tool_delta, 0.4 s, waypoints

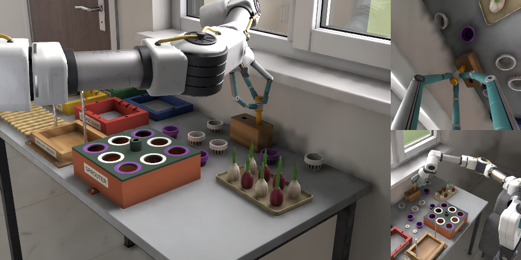R 175 462 1333, 42 84 35, -88 27 40, 19, tips 0 -16 199, 14 8 199, -13 8 200. Base. Camera 605, 0 38 92, 100 0 0

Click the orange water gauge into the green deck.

R497498474506489500485t500508497i492495497m509493496 B500500500
